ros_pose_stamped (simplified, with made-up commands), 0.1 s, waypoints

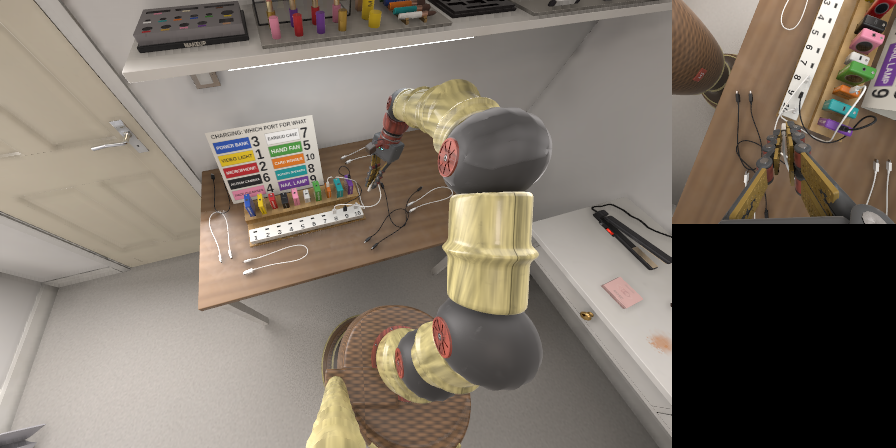R 595 59 194, -14 16 -98, 76 65 0, 6. Base. Camera 45 192 826, 51 0 -86, 1 -100 0
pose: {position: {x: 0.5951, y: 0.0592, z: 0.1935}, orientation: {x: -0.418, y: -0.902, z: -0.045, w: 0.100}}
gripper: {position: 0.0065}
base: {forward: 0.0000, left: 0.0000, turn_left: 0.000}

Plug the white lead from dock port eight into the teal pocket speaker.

pose: {position: {x: 0.6068, y: 0.0763, z: 0.2228}, orientation: {x: -0.228, y: -0.971, z: -0.013, w: 0.065}}
gripper: {position: 0.0000}
